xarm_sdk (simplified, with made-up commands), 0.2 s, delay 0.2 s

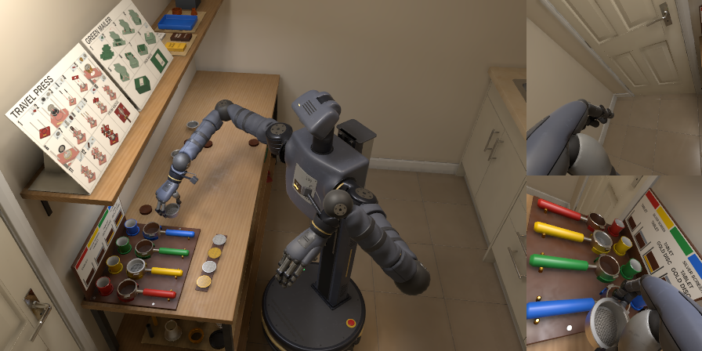R 513 -400 113, 0 1 -100, 98 21 0, 58, tips 15 7 124, 24 81 125, 6 79 125, -10 42 56, -22 41 51. L 420 351 485, 0 0 -100, -100 0 0, 96, tips 15 12 123, 21 -106 124, 4 -106 125, -13 -107 122, -28 -104 102. Base. Camera 879 898 1440, -41 -63 -66, -84 55 -1
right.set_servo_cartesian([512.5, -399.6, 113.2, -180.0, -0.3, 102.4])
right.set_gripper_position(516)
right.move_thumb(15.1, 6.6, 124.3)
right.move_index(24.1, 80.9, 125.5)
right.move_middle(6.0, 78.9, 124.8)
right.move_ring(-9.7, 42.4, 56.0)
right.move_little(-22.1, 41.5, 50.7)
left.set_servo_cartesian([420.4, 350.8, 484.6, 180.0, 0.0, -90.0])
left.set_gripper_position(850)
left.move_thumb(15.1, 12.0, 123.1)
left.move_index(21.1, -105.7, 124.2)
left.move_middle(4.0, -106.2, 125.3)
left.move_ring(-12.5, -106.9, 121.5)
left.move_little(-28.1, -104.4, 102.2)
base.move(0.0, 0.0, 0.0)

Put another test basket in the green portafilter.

right.set_servo_cartesian([607.6, -360.7, 114.1, -180.1, 0.1, 94.4])
right.set_gripper_position(382)
right.move_thumb(16.1, 19.6, 123.7)
right.move_index(22.9, 73.5, 124.5)
right.move_middle(6.0, 72.9, 123.8)
right.move_ring(-9.8, 42.6, 55.9)
right.move_little(-21.8, 41.5, 50.6)
left.set_servo_cartesian([420.1, 350.8, 484.6, 180.0, 0.0, -90.0])
